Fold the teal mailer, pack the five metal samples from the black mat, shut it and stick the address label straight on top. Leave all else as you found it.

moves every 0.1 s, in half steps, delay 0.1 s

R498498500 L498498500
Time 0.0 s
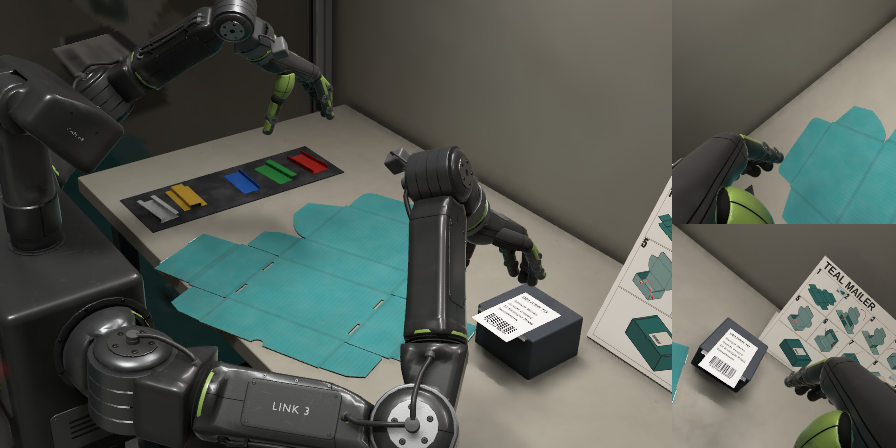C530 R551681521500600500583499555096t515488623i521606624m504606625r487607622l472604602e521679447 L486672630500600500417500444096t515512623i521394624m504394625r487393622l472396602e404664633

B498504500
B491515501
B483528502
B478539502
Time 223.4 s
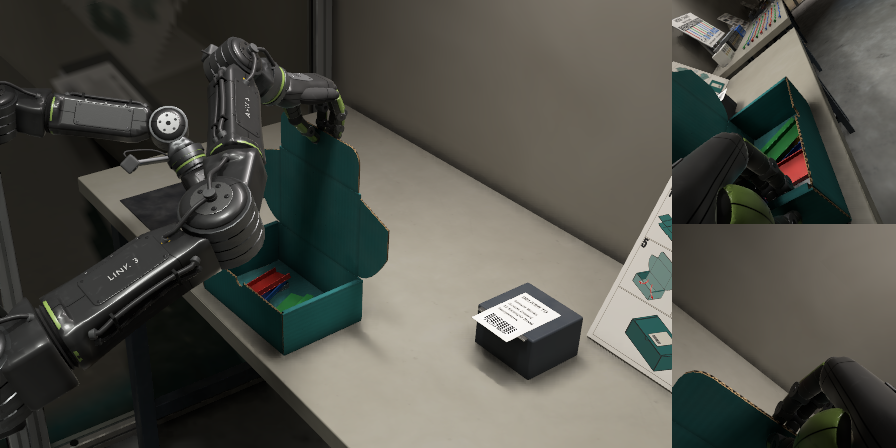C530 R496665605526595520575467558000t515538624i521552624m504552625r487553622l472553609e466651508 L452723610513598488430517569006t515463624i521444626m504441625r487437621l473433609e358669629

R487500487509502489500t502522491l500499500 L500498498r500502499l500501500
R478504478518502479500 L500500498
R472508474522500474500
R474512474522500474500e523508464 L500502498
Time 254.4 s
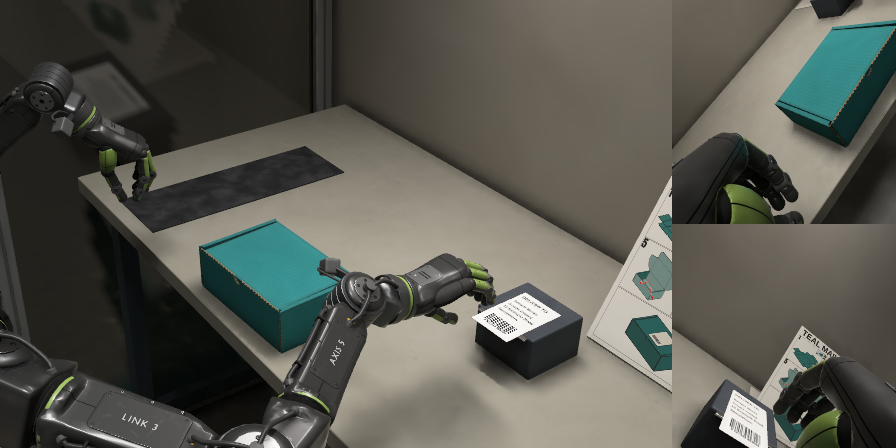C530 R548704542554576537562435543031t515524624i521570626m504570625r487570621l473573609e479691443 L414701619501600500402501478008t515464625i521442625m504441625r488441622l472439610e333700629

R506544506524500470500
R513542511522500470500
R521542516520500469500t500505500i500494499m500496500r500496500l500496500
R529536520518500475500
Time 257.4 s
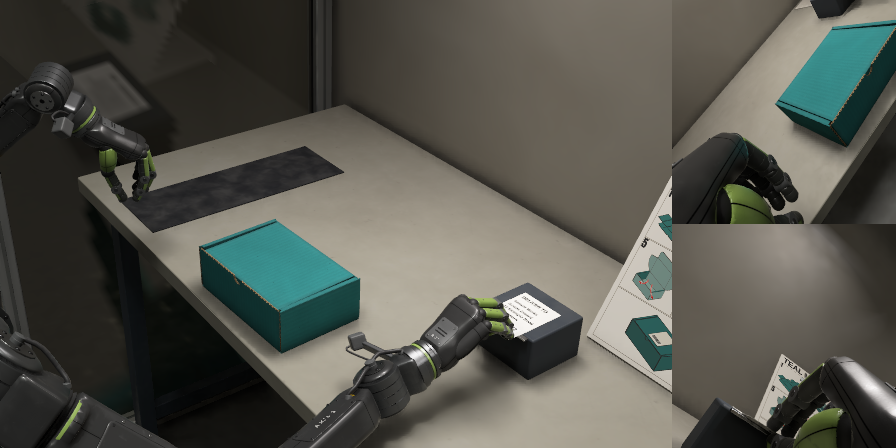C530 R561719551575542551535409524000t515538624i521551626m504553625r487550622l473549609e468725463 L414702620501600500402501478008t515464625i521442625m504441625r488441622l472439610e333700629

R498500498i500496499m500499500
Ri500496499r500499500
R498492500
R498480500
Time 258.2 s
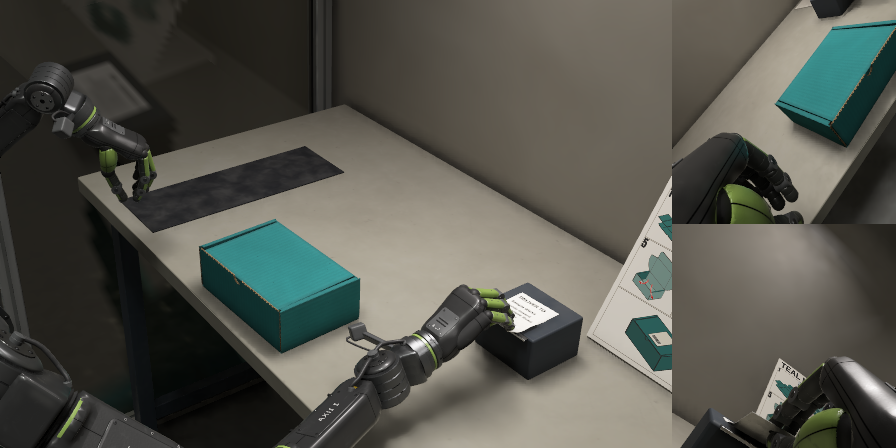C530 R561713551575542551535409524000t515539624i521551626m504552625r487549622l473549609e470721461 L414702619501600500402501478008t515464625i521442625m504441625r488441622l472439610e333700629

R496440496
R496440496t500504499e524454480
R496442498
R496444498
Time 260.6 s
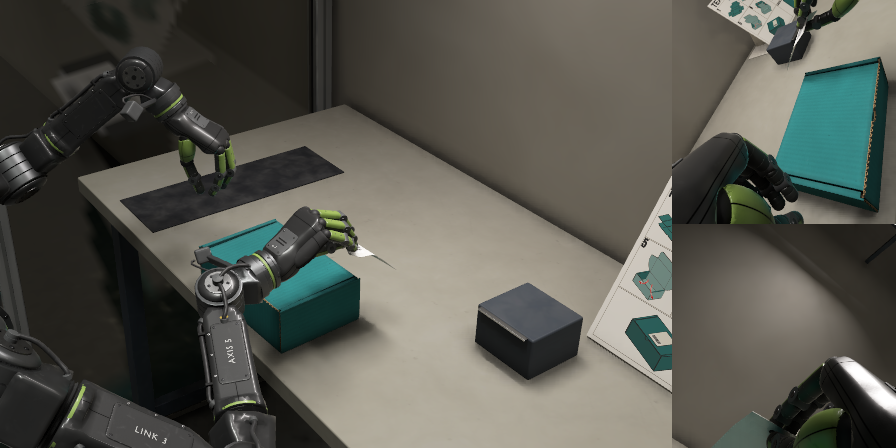C530 R502693572573542554534409525000t515539624i521551625m504552625r487548621l473549609e472718466 L448698620499600500402499518008t515464625i521442625m504441625r488441622l472439610e365695625

R426494525e487516547 L540494499500514498500
R424494526500498500500 L540494499500516500500
R424494526 L542494499502516500500
R426496525 L542492499502514498500
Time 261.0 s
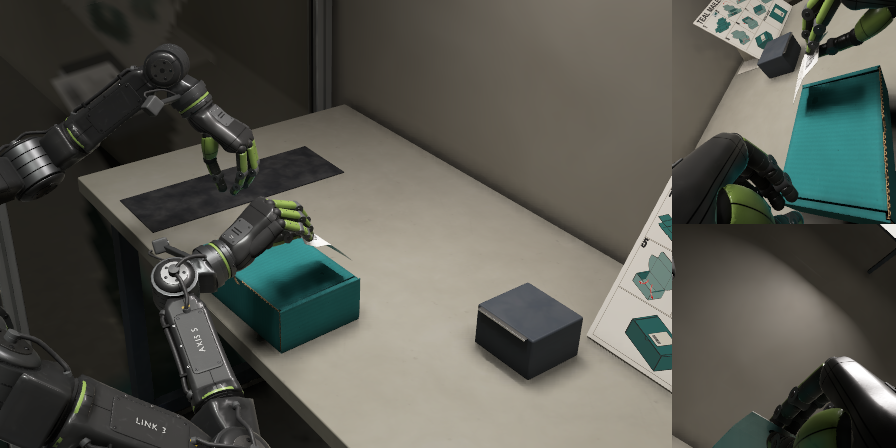C530 R486692578573542554534409525000t515539624i521551625m504552625r487548621l473549609e469722476 L458698621499600499404500529008t515464625i521442625m504441625r488441622l472439610e374691622

R426494525e478510555 L540494499500514498500
R430494523 L538494499500512498500
R457496513500498500500 L522494498502508498500
R486500503 L506496496
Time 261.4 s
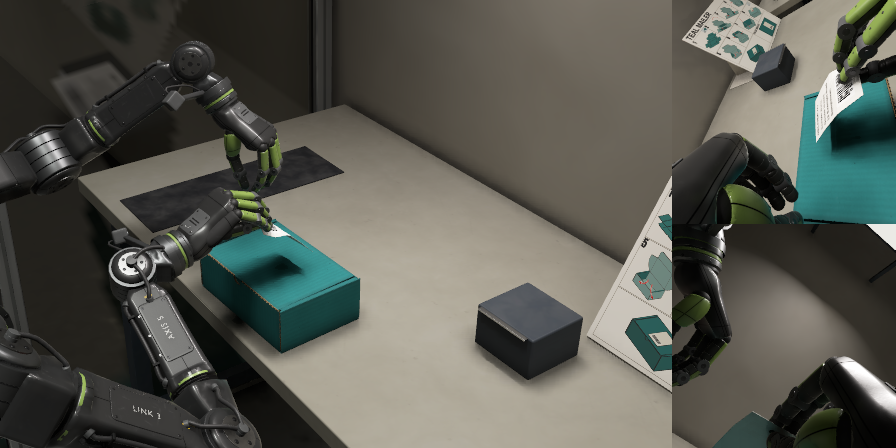C530 R471692583572542554534409525000t515539624i521551625m504552625r487548621l473549609e463725489 L467697621500600500408500538008t515464625i521442625m504441625r488441622l472439610e382686618

L500498498500500500500
L498498498
hold
hold
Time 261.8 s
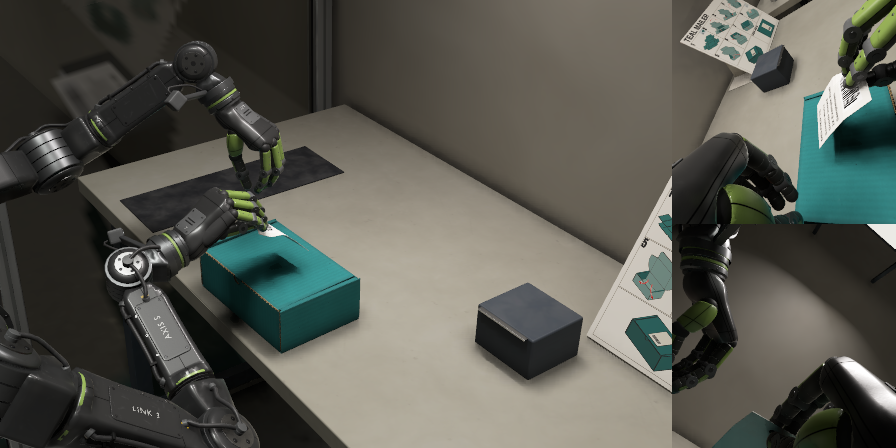C530 R470692584572542555534409526000t515539624i521551625m504552625r487548621l473549609e463725490 L467697621500600500408500539008t515464625i521442625m504441625r488441622l472439610e383685617

hold
R504526500500504500500
R508554501500506500500 L500498496
R506556500e489520485 L505500490500498500500
R504544500500502500500e495512488 L514500479500494500500
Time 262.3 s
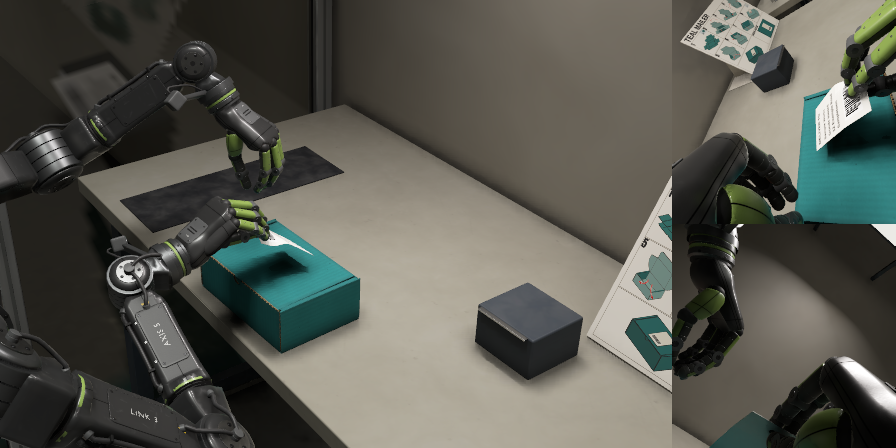C530 R471698584573543553534410525000t515539624i521551625m504552625r487548621l473549609e461728488 L467697621500600500408500539008t515464625i521442625m504441625r488441622l472439610e383685617

R502536500e495510490 L531504458500490500500
R502530500 L547510439502484500500
R502526498 L556520426502480500500
R502520498 L558526422500478498500
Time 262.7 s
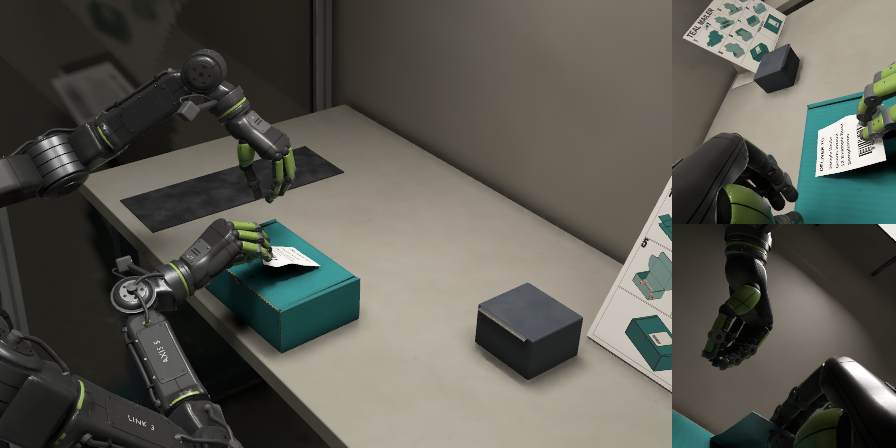C530 R472707584574543552535409525000t515539624i521551625m504552625r487548621l473549609e460730486 L473698613500600500405500532008t515464625i521442625m504441625r488441622l472439610e387686614

R502512500 L551538428500480500500
R500504500 L541548439500484500500
Rt502504499m500498500 L525548458500488498500
L512542477500494498500
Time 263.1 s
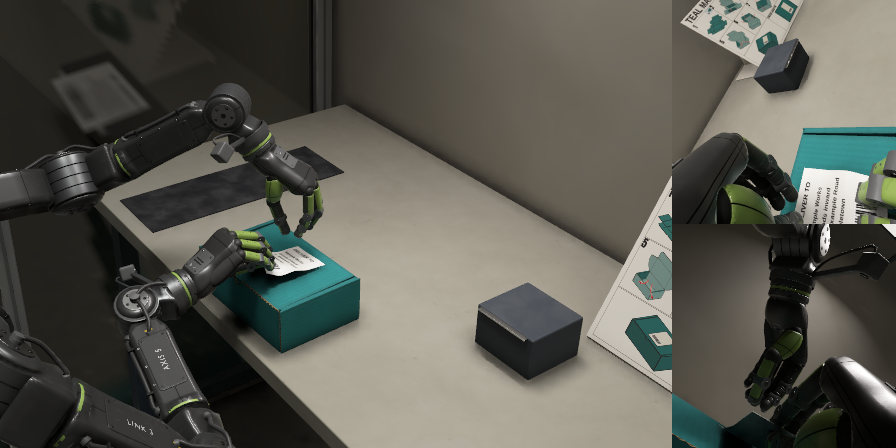C530 R473710584574543552535410525000t515539624i521551625m504552625r487548621l473549609e459731485 L486708596500600500401500516008t515464625i521442625m504441625r488441622l472439610e395693605

L503536490
L498532496500498500500
L498518500
Lt500501500
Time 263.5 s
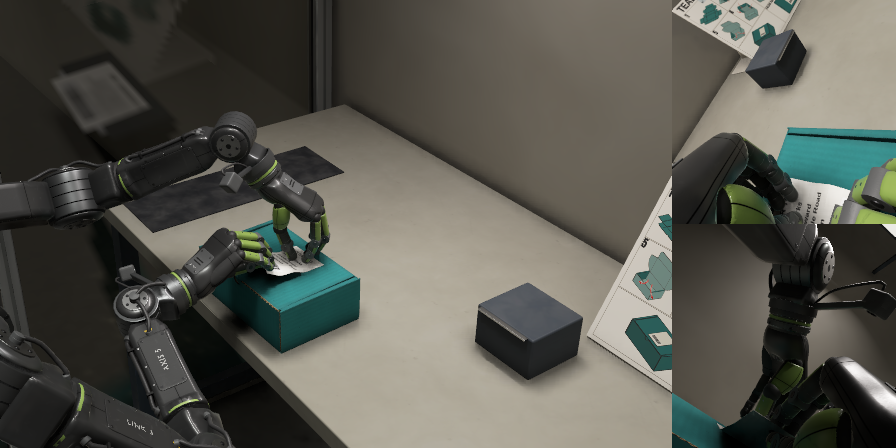C530 R473710584574543552535410525000t515539624i521551625m504552625r487548621l473549609e459731485 L487716594500600500401500514007t515464625i521442625m504441625r488441622l472439610e394696605

L498506500t500502500
hold
Lt500503500
hold
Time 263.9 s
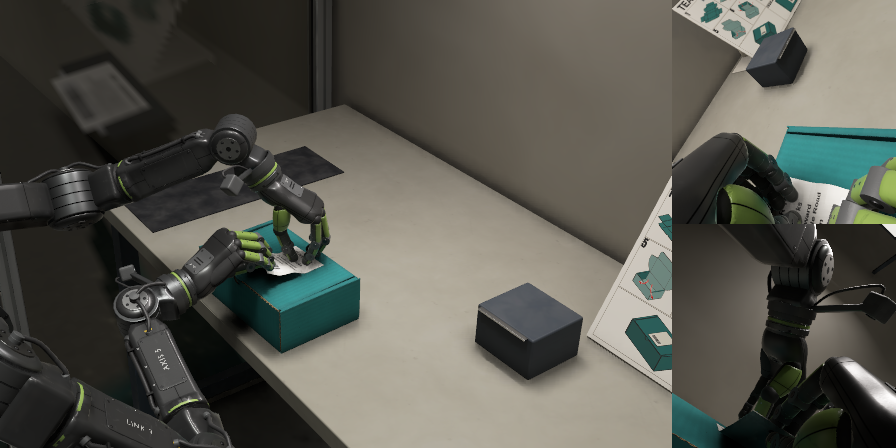C530 R473710584574543552535410525000t515539624i521551625m504552625r487548621l473549609e459731485 L487716594500600500401500514007t515463624i521442625m504441625r488441622l472439610e394696605

Li500499500
Lt501503501
hold
Lt501501500
Lt501497499i500502499m500501499
hold
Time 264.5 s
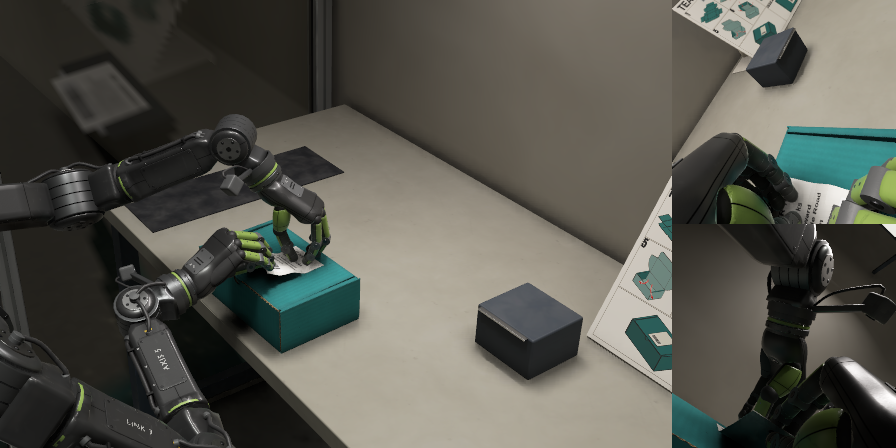C530 R473710584574543552535410525000t515539624i521551625m504552625r487548621l473549609e459731485 L487716594500600500401500514007t515464624i521442625m504441625r488441622l472439610e394696605

Li500502500m500501500
hold
Rt500503499i500498499
Rt500501500i500499500m500499500 Lt500498500
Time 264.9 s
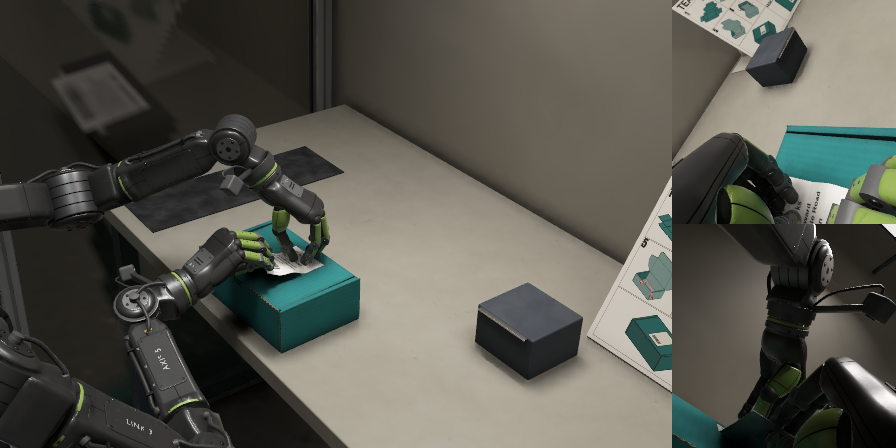C530 R473710584574543552535410525000t515539624i521551625m504552625r487548621l473549609e459731485 L487716594500600500401500514004t515462623i521444625m504442625r488441622l472439610e394696605

Rt500499500i500501500m500501500r500501500l500501500 Lt500503502i500496501m500498501
Rt500496500i500505500m500504500r500504500l500504500
Rt500494500i500507500m500507500r500507500l499507500 Li500495501
Rt500490500i500515500m500510500r500510500l499513500 Lt500504501m500498501
